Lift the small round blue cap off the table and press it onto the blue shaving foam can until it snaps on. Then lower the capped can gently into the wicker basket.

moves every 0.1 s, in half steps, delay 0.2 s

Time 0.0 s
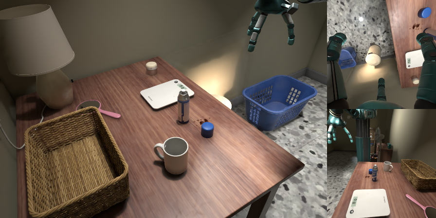C538 R579574434500600500404500527148t500416653i573542653m427542653e575520374

hold
R496504497500496500500t500506500i495497500m505497500
R493508495500492500500t500512500i490494500m510494500
R483518491500486500500t500511500i490494500m510494500
R474528486498478500500t500508500i491495500m509495500
R465538478498472500500t500506500i491495500m509495500
R458546471500466500500t500505500i491495500m509495500
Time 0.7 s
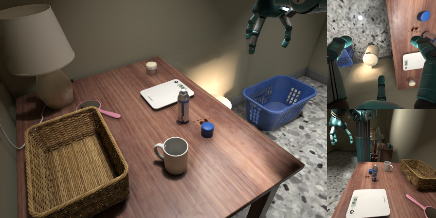C538 R575579431500600499401500514122t500430653i560535653m440535653e573527371

R455550467502464500500t500506500i491495500m509495500
R453550464502464500500t500507500i491495500m509495500
R453548462500464500500t500508500i490494500m510494500
R455548463500464500500t500508500i490494500m510494500
R455548465500462500500t500508500i496498500m504498500
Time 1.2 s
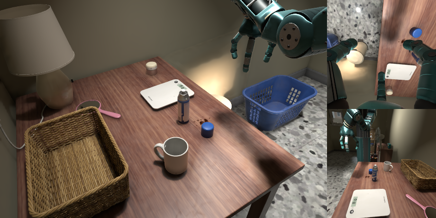C538 R563591423500600500401500483096t500439653i547527653m453527653e567546359

R455550467500462502500t500508500i496498500m504498500
R457548467502464502500t500508500
R459548467502464500500t500501499i494497499m506497499
R458548469500464498500t500511498i482490496m518490496
R456550471500464500500t500502500i498499500m502499500
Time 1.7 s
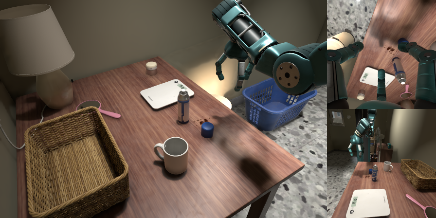C538 R551604414500600500413500450077t500451653i539523653m460523653e564559346

R456552471500462500500t500501501i506503501m494503501
R458552471500462500500t500498501
R456552471500464500500
R454554468500464500500
R458552471500468502500
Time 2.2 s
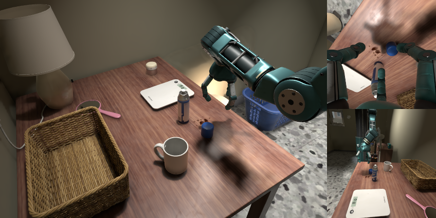C538 R539619406501600500436501423075t500454653i539523653m461523653e563566337

R466546474500472502500
R473534480500478502500
R482522485500486502500
R491512493500492500500
R496506497
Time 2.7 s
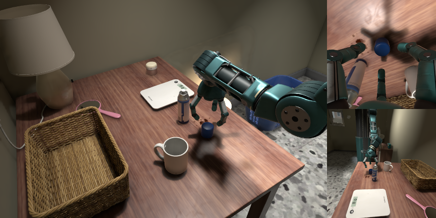C538 R530630399500600499456500410076t500454653i540523653m460523653e562569331

hold
hold
Rt500501500i499500500m501500500
R502508500t500505500i496497500m504497500
R502522502t500505500
R500536502t500506500i495497500m505497500
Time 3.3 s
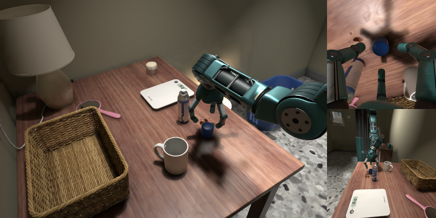C538 R530630399500600500457500410075t500454653i540523653m460523653e562569331

R500546502t500506500i495497500m505497500
R500546502t500503499i496498499m504498499
R500538500t500511497i487492496m513492496
R500526500502500502500t500501500i499499500m501499500
R500520500
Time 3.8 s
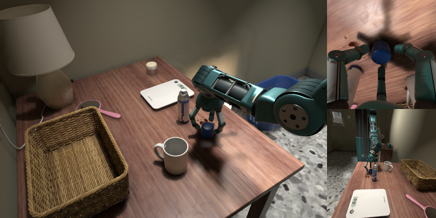C538 R530642400501600499457500410053t500465652i530517651m470517651e560567333

Ri505503502
R500502500
Rt500499500
Rt500503500i497498500m502499500
Rt500505500i495497500m504498500
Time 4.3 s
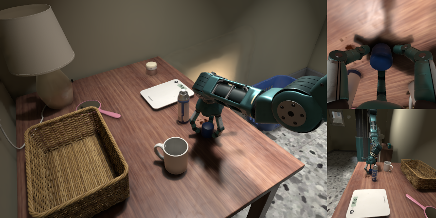C538 R530644400500600500457500410056t500464653i532518653m468518652e560567333

Rt500505500m504498500
Rt500505500i495497500m504498500
Rt500505500i495497500m504498500
Rt500501500i499500500m504498500
Rt500508497i489494495m511494496
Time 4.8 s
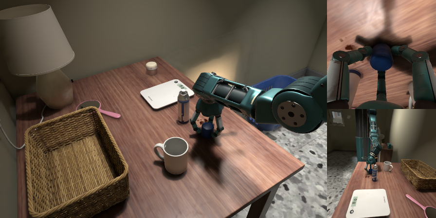C538 R530644400500600500457500410045t500470653i526515653m473516653e560567333

Rt500517493i478487489m521488490
Rt500523490i472484484m527484485
Rt500523490i472484485m528484485
Ri472484484m528484485
hold
hold
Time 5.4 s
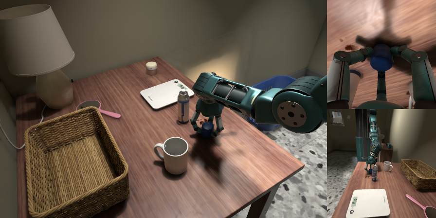C538 R530644400500600500457500410040t500472652i525514652m475514652e560567333

R497486504
R493470505
R488450510500498500500
R486432514500496500500
R481412517500488500500
R477402519500480500500
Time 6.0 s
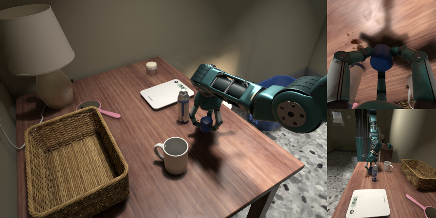C538 R528632402500600500459500409040t500472652i525514652m475514652e560567333

R474396522498476500500
R472400526498474500500
R462410536500474500500
R450424545500474500500
R446448550500476500500
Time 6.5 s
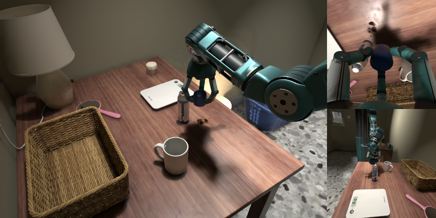C538 R519605410500600500481500402040t500472652i525514652m475514652e556561339

R448470546500480500500
R460488534500486500500
R474496522500492500500
R488500510
R495500503502498502500
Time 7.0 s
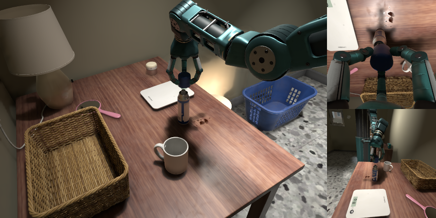C538 R509600419501600499495499400040t500472652i525514652m475514652e547545349

hold
hold
R502510500
R504524501
R504534501
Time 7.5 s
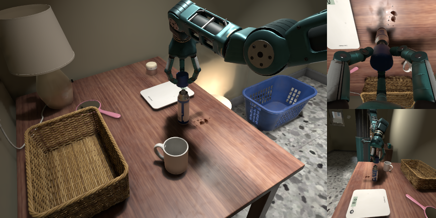C538 R508600420500600500496500400040t500472652i525514652m475514652e547545350

R504538501
R502536500
R502530500
R500522500
R500518500
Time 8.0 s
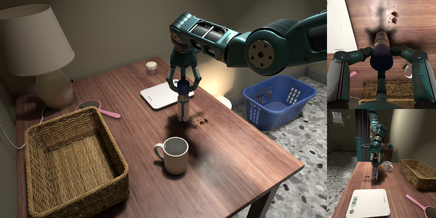C538 R509611420500600500496500400041t500472652i525514652m475515652e548545350

R500516500
R500514500
R500512500
R500514500
R500518498
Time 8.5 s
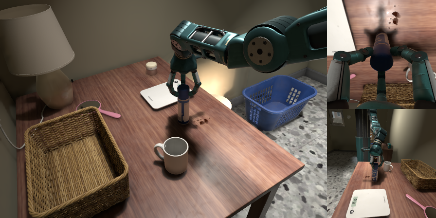C538 R509614420500600500496500400041t500472652i525514652m475515652e547543351

R500522498
hold
R500518498
R502510498
R502498498
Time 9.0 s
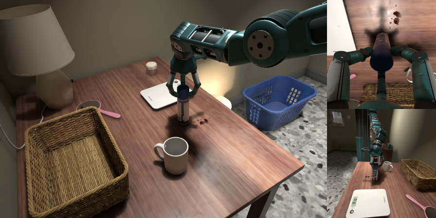C538 R509614420499600501496501400041t500472652i525514651m475515652e546541351

R500484498
R500468500
R500452498
R502446498
R500454498
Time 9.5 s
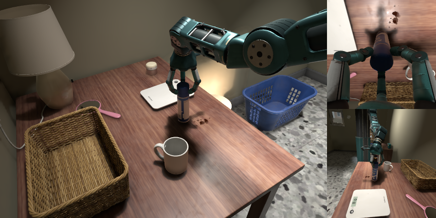C538 R509607420500600500496500400041t500472652i525514652m474515652e548545350

R500470500t500522490i472484485m529484484
R500486500
hold
hold
R493490491500498500500
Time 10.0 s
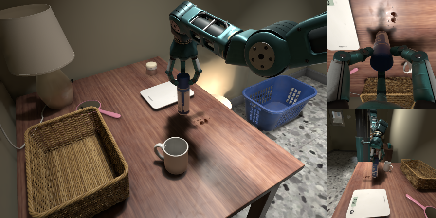C538 R509601420500600500496500400041t500472652i525514652m475515652e548546349

R485478481500494500500
R473466467500490500500
R462454456500486500500
R454442444500484500500
R447438435500480498500
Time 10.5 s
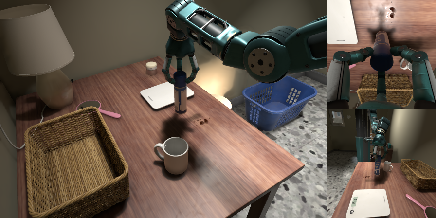C538 R502593412500600500505500400041t500472652i525514652m475515652e546548346

R442440428498478498500
R441448426498478500500
R437458423500476500500
R436466421500474500500
R434474419498474500500
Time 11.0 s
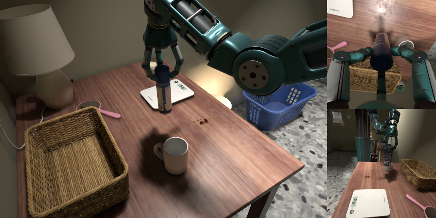C538 R488580394500600501524501403041t500472652i525514652m475515652e538548337

R432484416498474500500
R432492416498474500500
R432496416500474500500
R432498416500474502500
R431498414500476502500
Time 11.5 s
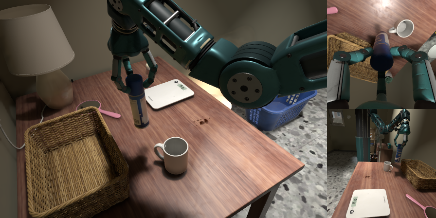C538 R467576369501600501549500413041t500472652i525514652m475515652e529547327

R432500416500476500500m529485484
R432502416500476500500m529485484
R434512419498476502500m529485484
R441530426498478502500m529485484
R459562449500484502500m529485484
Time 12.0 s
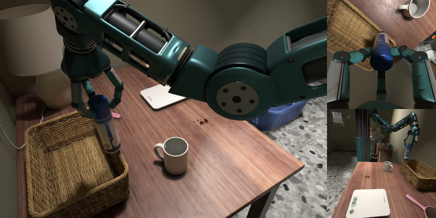C538 R450577349501600500566500425041t500472652i525514652m475515652e521542316

R478588472500490500500m529485484
R492596489500494500500m529485484
R498588500m529485484
R503574505m529485484
R504556503m529485484
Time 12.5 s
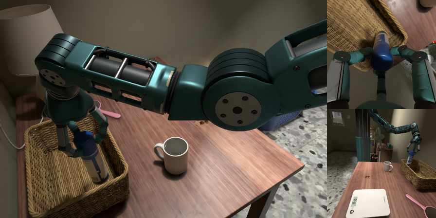C538 R444601341501600500573499432041t500472652i525514652m475515652e520543311

R500540500m529485484
R500530500m529485484
R500522502m529485483
R500518502m529485483
R500512500m529485483
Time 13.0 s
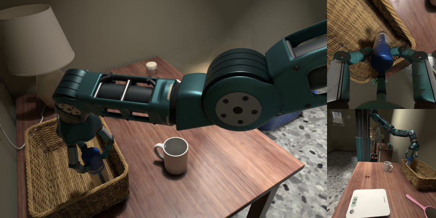C538 R444610341501600500573500431041t500472652i525514652m475515652e520542312

R502510500m529485484
Rm529485484
Rm529485484
R500504500m529485484
Rm529485484
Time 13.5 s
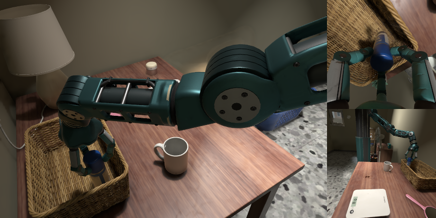C538 R444612341500600500573500431041t500472652i525514652m475515652e519541312

Rm529485484
Rt500517493i478488490m523489489
Rt500506498i492496497m508496497
Rt500499500i501500500m500500501
Rt500499500m499500500
Rt500498500i501501500m499501500
Rt500498500i501501500m499501500
Rt500494500i504502500m496503500
Rt500494500i506503500m495503500
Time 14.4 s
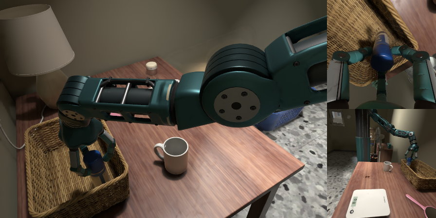C538 R444612341500600500573500431047t500469652i528516652m472516652e519541312

Rt500495500m496502500
Ri502501500
R500498500t500497500i502501500m498501500
R500486500t500492500i506504500m493504500
R500468500t500487500i511506500m489506500
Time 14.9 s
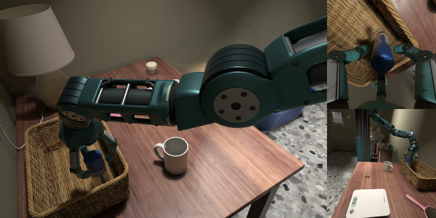C538 R444612341500600500573500431059t500463652i533519652m468519652e519541312

R500444500
R500424500
R500418500
R500424500
R500442500
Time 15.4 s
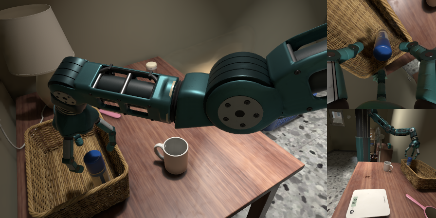C538 R444597341500600500573500431084t500449652i543525652m457525652e521543311

R500462500
R500482500
hold
hold
hold
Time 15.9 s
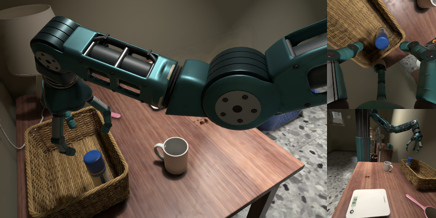C538 R444587341500600500573500431084t500449652i544525652m457525652e520542312

hold
hold
hold
hold
hold
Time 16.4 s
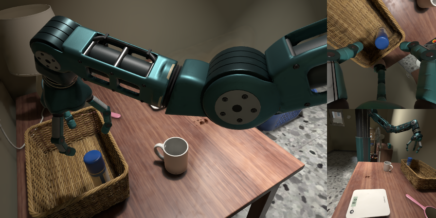C538 R444588341500600500573500431084t500449652i544525652m457525652e520542312

hold
hold
hold
hold
hold
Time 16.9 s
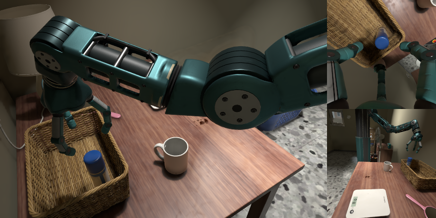C538 R444588341500600500573500431084t500449652i544525652m457525652e520542312

done
